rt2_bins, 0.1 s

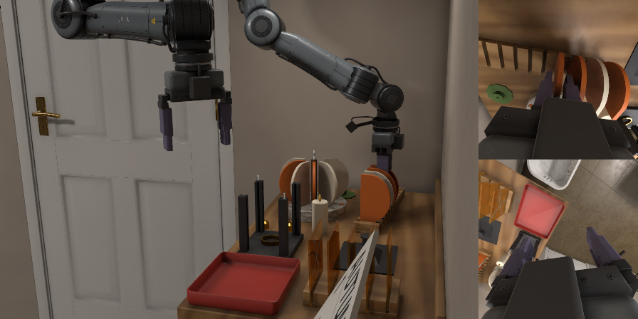R 160 -350 1120, 0 0 -100, -78 -62 0, 94. L 446 216 919, 0 0 -100, -14 -99 0, 22. Base. Camera 542 -1247 1310, -31 92 -23, 95 31 -3

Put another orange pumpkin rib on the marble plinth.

0 128 128 128 128 128 128 0 128 128 128 128 128 128 255 128 128 128
